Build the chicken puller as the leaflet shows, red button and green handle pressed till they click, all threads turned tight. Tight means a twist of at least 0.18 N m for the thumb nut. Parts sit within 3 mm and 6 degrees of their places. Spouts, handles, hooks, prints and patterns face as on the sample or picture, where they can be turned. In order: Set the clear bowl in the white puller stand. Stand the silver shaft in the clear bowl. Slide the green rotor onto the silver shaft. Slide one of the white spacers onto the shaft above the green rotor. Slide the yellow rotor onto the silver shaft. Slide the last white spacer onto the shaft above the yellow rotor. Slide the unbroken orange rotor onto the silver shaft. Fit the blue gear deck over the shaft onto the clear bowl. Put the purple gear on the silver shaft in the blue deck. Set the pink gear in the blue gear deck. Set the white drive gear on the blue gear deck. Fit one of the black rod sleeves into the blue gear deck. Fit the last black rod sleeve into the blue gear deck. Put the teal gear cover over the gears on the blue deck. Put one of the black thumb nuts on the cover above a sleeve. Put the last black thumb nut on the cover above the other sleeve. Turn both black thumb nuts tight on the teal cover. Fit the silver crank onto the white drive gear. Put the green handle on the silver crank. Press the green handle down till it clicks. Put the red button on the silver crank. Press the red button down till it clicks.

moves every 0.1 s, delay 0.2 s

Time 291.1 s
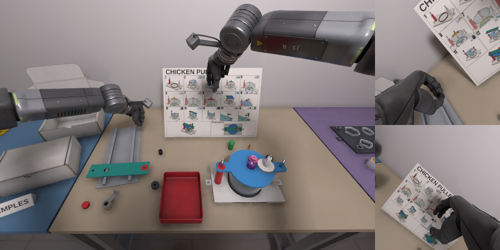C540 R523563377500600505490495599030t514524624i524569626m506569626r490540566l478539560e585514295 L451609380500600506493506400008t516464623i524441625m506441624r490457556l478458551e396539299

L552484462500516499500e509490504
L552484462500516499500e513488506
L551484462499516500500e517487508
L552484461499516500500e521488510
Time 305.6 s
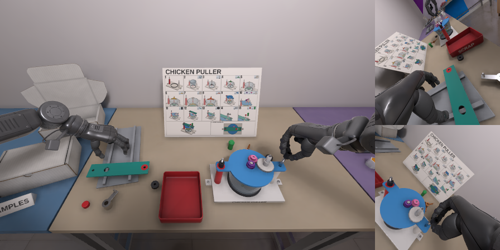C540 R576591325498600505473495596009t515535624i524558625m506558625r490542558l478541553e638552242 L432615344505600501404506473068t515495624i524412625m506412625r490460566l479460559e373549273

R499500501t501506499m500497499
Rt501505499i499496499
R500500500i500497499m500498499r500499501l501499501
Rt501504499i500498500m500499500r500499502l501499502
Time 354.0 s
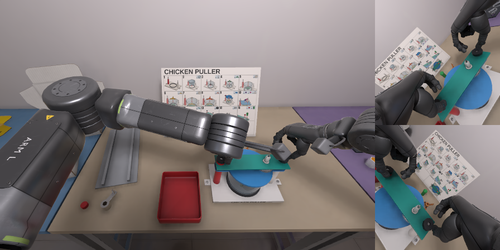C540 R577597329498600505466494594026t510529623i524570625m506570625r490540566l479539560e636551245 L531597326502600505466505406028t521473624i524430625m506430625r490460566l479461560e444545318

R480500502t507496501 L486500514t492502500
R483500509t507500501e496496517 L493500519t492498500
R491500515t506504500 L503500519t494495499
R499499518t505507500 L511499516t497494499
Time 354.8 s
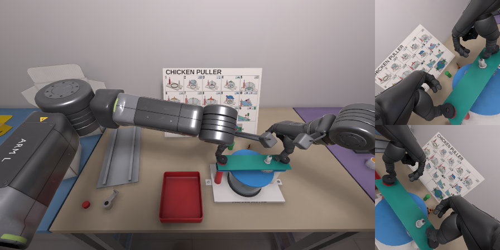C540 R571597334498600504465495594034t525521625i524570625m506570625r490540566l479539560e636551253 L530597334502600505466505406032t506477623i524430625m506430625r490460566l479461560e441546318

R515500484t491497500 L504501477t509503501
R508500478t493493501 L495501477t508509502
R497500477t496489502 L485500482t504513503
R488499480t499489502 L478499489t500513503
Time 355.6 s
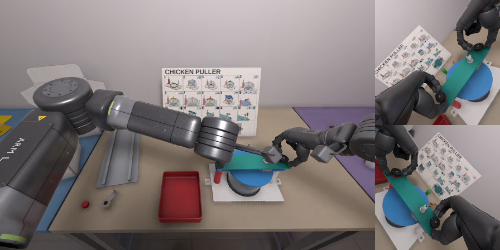C540 R575597325499600505465495594035t512520624i524570625m506570625r490540566l479539560e638551243 L527597325502600505466506406035t518480625i524430625m506430625r490460566l479461560e441545319

Rt502503500 Lt498497500
Rt501502500
hold
R498499502 L499498502
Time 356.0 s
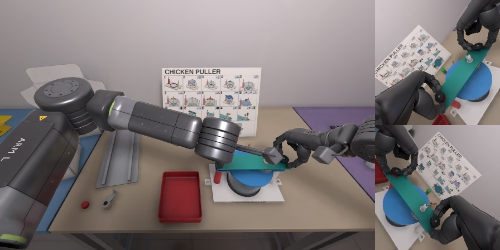C540 R575597325498600505465495594032t515523624i524570625m506570625r490540566l479539560e637551242 L527597325502600505466505406032t515477624i524430625m506430625r490460566l479461560e441545318

R496499504 L500498505
R491499504 L496498509
R485499504 L491499513
R481499508 L492499518t499497499
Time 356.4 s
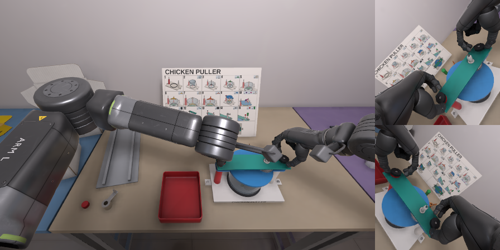C540 R574597326499600505465495594034t514521625i524570625m506570625r490540566l479539560e637551244 L528597326502600505466505406033t515478625i524430625m506430625r490460566l479461560e441545319

R483499513t502505499 L498500520t498494499
R492500519t502506499 L508500517t499491498
R503500521t501506499 L516500511t502488498
R513500515t500501500 L520500501t505490499e519498501
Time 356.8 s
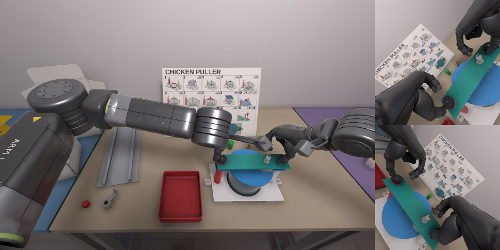C540 R569597330499600505465495594033t515522624i524570625m506570625r490540566l479539560e636551251 L526597333502600505466505406039t512483625i524430625m506430625r490460566l479461560e438546319

R519499507e503497492 L518499490t508492500e520495500
R520498498t499498501 L511499482t507498501e514498500
R518498489t497496501 L503499479t505503501e507499500
R510499482t498495501 L492500481t502505501
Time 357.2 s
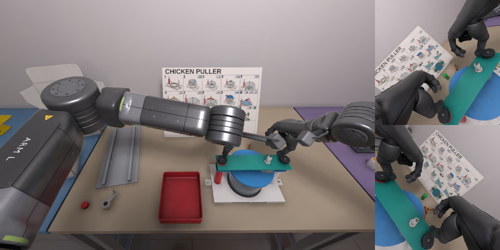C540 R575597335498600505465495594028t516527624i524570625m506570625r490540566l479539560e636551250 L533597331502600505466505406024t516468623i524430625m506430625r490460566l479461560e445545318

R502499479t499493501 L485500487t500507501
R493499480t500495500 L480499495t498507501
R487499483t502495500 L480499504t495508501
R490499489t501500500 L483500513t492506501
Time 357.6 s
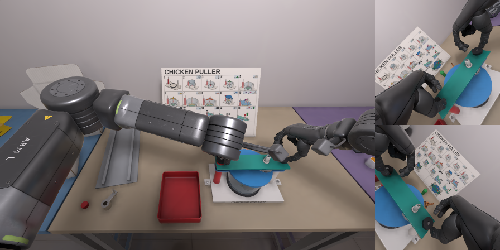C540 R578597329498600505465495594032t513523625i524570625m506570625r490540566l479539560e637551245 L530597326502600505466506406027t522471624i524430625m506430625r490460566l479461560e443545318

R496499495t501502500 L490500519t491501500
L500500521t492497499
L508500520t495494499
L516500512t498492499
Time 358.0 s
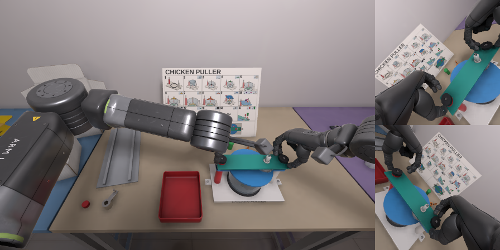C540 R575597325499600505465495594033t515522624i524570625m506570625r490540566l479539560e638551243 L526597331502600505466505406039t515484625i524430625m506430625r490460566l479461560e438545319

L520500501t502492500
L519499489t505493500
L513500480t508497500e517497500
L502500476t508502501e510496499
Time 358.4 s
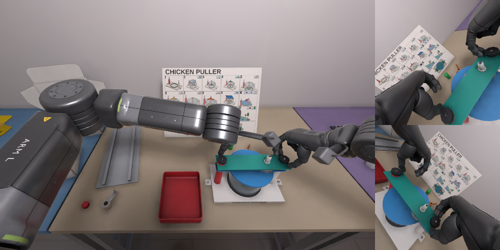C540 R576597325498600505465495594032t515523624i524570625m506570625r490540566l479539560e638551242 L532597334502600505466505406029t508474623i524430625m506430625r490460566l479461560e443546318

L491500477t505505501
L482499484t502506501
L478500493t500506501
L484499497t498505501
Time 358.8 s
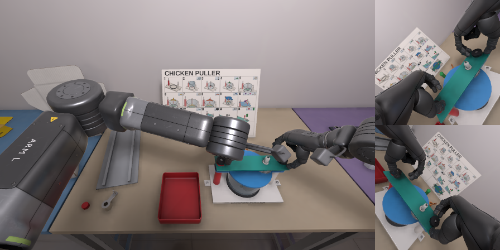C540 R575598325498600505465495594032t515523624i524570625m506570625r490540566l479539560e637552242 L532598326502600505466506406028t518472624i524430625m506430625r490460566l479461560e445546319

Rt500503500i500498500m501497500 L493499498t496502500i500502500m500503500
Rt500505500i500496500m501495500 L499499498t497499500i500504500m500505500
Rt500505500m500495500 Li500504500
Rt500502500i500496500m500495500 Li500504500m500505500
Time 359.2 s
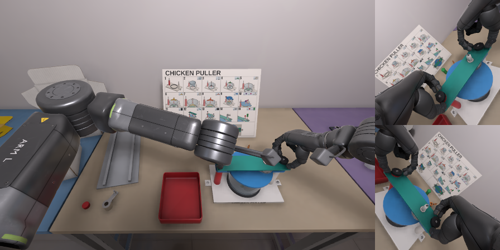C540 R575598325499600505465495594030t515524624i524569625m506568625r490540566l479539560e638552242 L528598325502600505466505406031t516477625i524431625m506431625r490460566l479461560e441546319

Rt500499500i500496501m500499500 Li500504500
Ri500496500 Lt500489497i499504499m500504498r500500499l500500499
Rt501511498i499498499m500495498r500500499 Lt502474492i498510497m499511495r500500497l500500497
Rt502527492i498492497m499488495r500500497l500500498 Lt504462483i497517493m499517491
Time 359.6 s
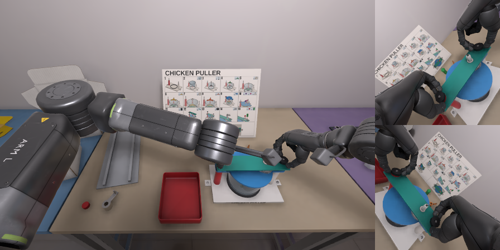C540 R575598325498600505465495594025t515525625i524565626m507566626r490540566l479539560e638552242 L528598325502600505466505406026t515476625i524435625m506435626r490460566l479461560e441546318

Rt503532489i498488496m499485494 Lt505460481i497519492m499519490r500500497
Rt503528489m499486494r500500497l501500497 Lt505460481i497521491m499520490r500500497l501499498
R499499500500503500500t503526490m500485494r500500497 L499499500500503500500i497521492l501499498
R498499500500517500500t502524491m500486494r500500497l501501498 L499499500500517500500t505463483i497520492m500519491r500500497l501499498
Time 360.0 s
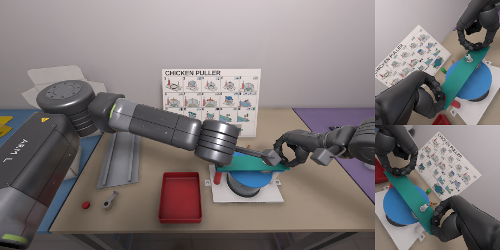C540 R575598325499600505465495594021t515529624i524565625m506565625r490540564l479539558e638552243 L528599325502600505466505406020t515471623i523436625m506436624r490460562l479461557e441546319

R498499500500533500500t501522493i498489497m500487495r500500497l500500498 L498499500500533500500t504467486i498517494m502516493r500500497l500500498e469502497
R498499500500542500500t501523492r500500497l500500498 L498499500500541500500t503470488i498516495m502514494l500500498
R498499500500544500500t502525491i498489496m499486494l500500498 L498499500500544500500t502472489i498514495m501513494r500499498l500500498
R499499500500543499500t503526491i498488496r500501497l500501498 L499500499500543500500t501474491m500513495l500499498e477502495
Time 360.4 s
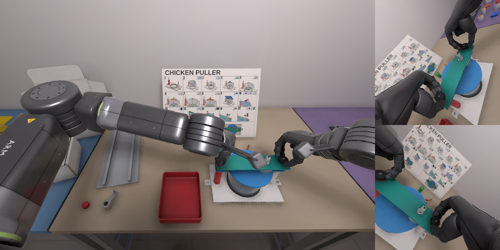C540 R575598325500600505496495600021t515529624i524564625m507565625r490540560l479540555e637551245 L527598325503600504439505421020t516471624i524437625m505437625r490460559l479460554e434546318

R499499500500541499500l500501498e482495546 L499500499500541500500t501477492i498513496m500511495r499499498e486496496
R499498499500530499500t503525491l500501498 L499499500500529499500t500478493i499512496r499499499
R499498499500514499500i498489496r500501499 L499499500500513499500t500479493i499511496l500499499e498498499
Lt500478493m500510496r500498499
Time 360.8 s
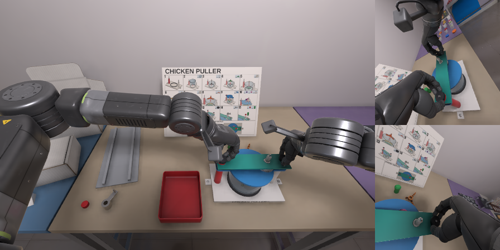C540 R576597325503600504555495583021t515529624i524564625m506564625r490541557l478541552e630550265 L528597325505600502404505472020t516472624i523436625m506437625r490459557l478459552e424546315

Rt502517495i499493498m500490497r499501499l500501499
Rt502518495i499492498r499501499 L499499499500500500500t501474491i498512496m500511495
R499499499500508500500m500489496r500502499 L498499499500508500500t501473490i498513496m500512495
R499499499500519500500 L498500499500519500500
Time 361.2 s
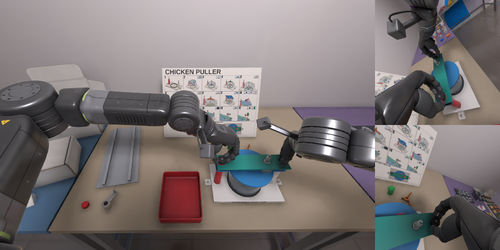C540 R575597325503600504558495581021t515529624i524565625m506565626r490542556l478542551e630550266 L528597325505600502403505475020t516472624i524437625m506437625r490457556l478458551e423545315

R499499499500526500500e485495525 L499500499499526500500t501473490
R498499499500528500500t501517495m499490496e481489527 L499500499499528500500
R499499499500522499500e485486520 L499499499500522500500t501475491
L499499499501511500500
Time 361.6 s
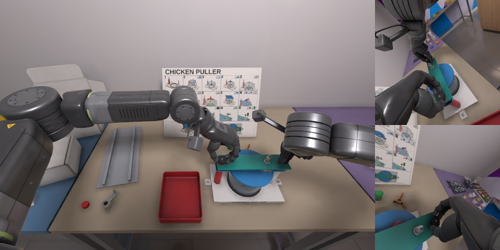C540 R576597325504600503578495562021t516528625i524565625m506564626r490543556l478542551e626549273 L528597325505600500400505502020t515472624i524437625m506437625r490457556l478458551e424549316

Rt501519494 L499499498501503500500t501476492i498512496m499512495
Rt501517495i498493498 Lt501477492
Rt501518494i498492497 L499499499i498511496m499511495
Rt501521494i498490497m500489496 Lt501478493m500511495
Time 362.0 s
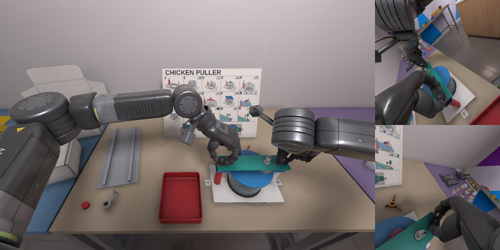C540 R576598325505600503586494551021t516529624i524565625m506564626r490543556l478542551e622546278 L528598325505600499402505517020t515472624i524437625m506437625r490457556l478458551e426552316

R499498499t500516496i499492498m500492497 Lt501484496i498508498m500508497
Rt500504499i500498500m500497499 Lt500495499i499502499m500502499
Rt500499500i500501500m500501500e500496500 Lt500501500i500499500m500499500
Rt500499500i500501500m500501500 Li500499500m500499500
Rt500498500i500502500m500502500 Lt500501500i500498500m500498500
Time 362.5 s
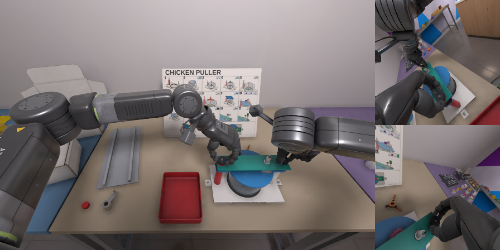C540 R576598325505600503586494551022t516528625i524565625m506564626r490543556l478542551e622546278 L528598325505600499402505517021t515473624i524436625m506436625r490457556l478458551e426552316

Rt500498500i500502500m500502500 Lt500502500i500498500m500498500
R499499499t500496500i500504500m500504500 Lt500504500i500496500m500496500
Ri500503500m500504500r500499501l500499501
Rt499498500r500499502 Lt500502500m500497500r500502503l500502503
Rt499500500r500498506l501498505 Lr500503504l500501503
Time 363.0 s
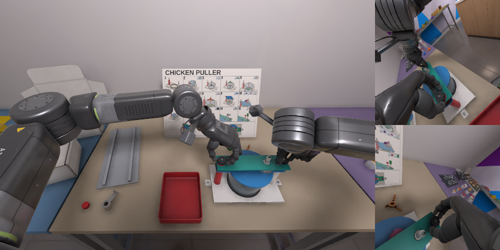C540 R576598325505600503586494551029t516525625i524569625m506568626r490543556l478542551e622545278 L528598325505600499402505517028t515476624i524433625m506433625r490457556l478458551e426552316

R499499499500497500500r500499504l501499504 L499499499500497500500t500499500r500502507l501502506
R499499499500484500500r500497505l501499506e510493485 L499499499500484500500m501500500l500501504
R499499499500471500500r500498504 L499499499500470500500i499499500r500501503l500500503
R499498498500464500500l500499504 L498499497500464500500r500500502l500500502e493483497
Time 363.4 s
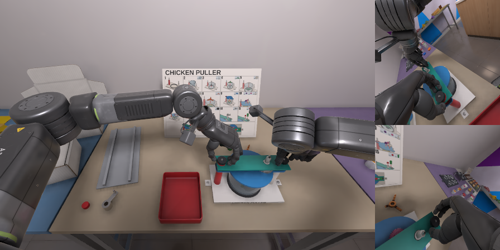C540 R576598325505600503585494552033t515523625i524570626m506571626r490541560l479540555e622545277 L528598325505600499401505515032t515477624i524431625m506430625r490460560l478460554e426552316

R500498498500462500500l500500502e524509459 L499498497501462500500r500500502e501501500
R500499499500461501500r500501501l500500501 L500499498500461500500r500500502e509513503
R499501499500458501500r500501501 L500501500500457499500r500500502l501500501
R499497500501455500500 L500497501501454499500
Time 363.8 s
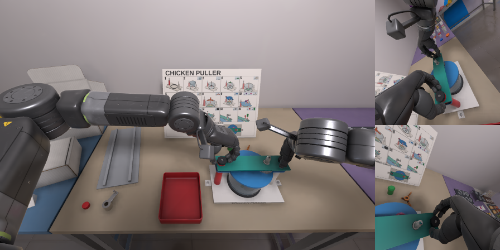C540 R576598325503600504552495585033t515523625i524570626m506571626r491539564l479539559e630545264 L528598325504600502405504469032t515477624i523430625m507430625r490460564l478460558e424548316

R500499499500454500500r499501501 L500498500501454499500l500501501
R500498499500457501500t500502500i500498500m501498500 L500498499501457500500m500501500l500501501
R499498500501470501500t500506500i500494500m501494500r500500501 L499499499500469500500t500496500i500504500m500505500e531495503
R499498501501487501500
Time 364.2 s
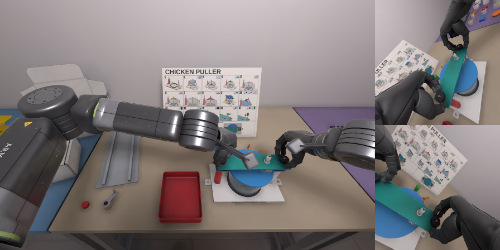C540 R576598325501600504491496600033t515523625i524570626m506571626r490540565l479539560e637549246 L528597325503600504442505419032t515477624i523430625m507430625r490460566l479460559e433549318

Rt500506500i499494500m500494500 Lt500496500i500504500m500505500
Rt501511497i499495498m499494497r500500499 Lt500501500i500504500m500501500
R498499499t502527490i498489496m499488494r500500497l500500497 Li500504500
Rt504535484i498485494m499485492l501500497 Lt500488497i500504499m499506498r500500499l500500499
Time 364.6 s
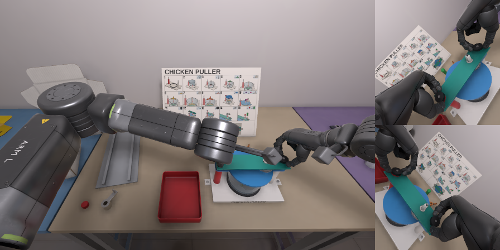C540 R575597325498600505465495593024t515527625i524565626m507566626r490540566l479539560e637549242 L527597325502600505466506406026t515474624i523433625m507434626r490460566l479461560e440548319

Rt503531487i498487496m500486494r500500497 Lt502473491i498511496m499513494r500500497l501500497
Rt503531487i498485495m500485493r500500497l501501498 Lt502473491i498512496
Rm500485494r500500497l501500498 Lt503472490i498513495m500514494r500500497l501499497
Rt503529488i497486495r500500497l500500498 Lt504472489i498514495r500500497l501499497
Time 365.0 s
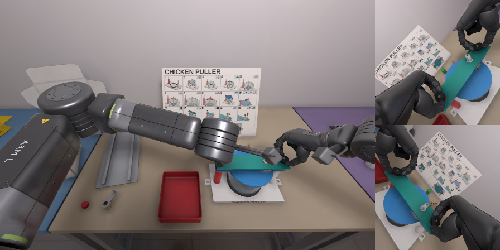C540 R575598325498600505465495594020t515530624i524564625m505565625r490540563l479539557e637549242 L527597325502600505466505406022t515472624i524436625m506436625r490460565l479461559e440548319

R498498499500512500500t503527490i497488496m500487495r500500497l500500498 L499499500500512500500r500500497
R498499499500529500500t502525491i498489497m500488495l500500498 L499499500500528500500t503473490i498513496r500500497l500500498
R498499500500541500500t502523492m500488495r500501497l500501498 L498499500500540500500t503472489r500500497l500500498
R498498500500544500500t503522493i498489497l500501498e490491536 L498499500500544500500t501474491i498512496m499512495l500500498e467502494
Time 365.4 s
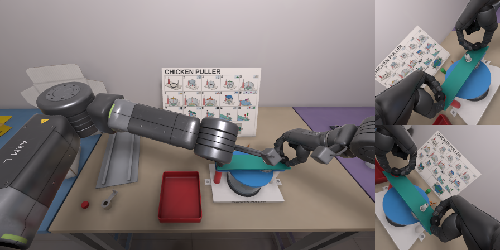C540 R575597325498600505471495596020t515530624i524564625m506565625r491540560l479540554e637549243 L527597325501600505460505408021t516472624i523436625m507436625r490460561l479460555e439548319

R498498500500544499500t504521493i498490497m500489496 L499499499500544500500t501473490i498513495m499513494r500499498l500499498
R499498500500542499500t504520494i498491497r499501499l500501499 L499500499500542500500t501472489i498515495m499514494r500499498e483497496
R499498500501534499500t504519494i498492497m500490496l500501499e483492538 L499499500500533499500t501471489l500499499
R499498499500519499500r499502499 L499498500500518499500t501474491i498513496m500513495r499499499l500499499
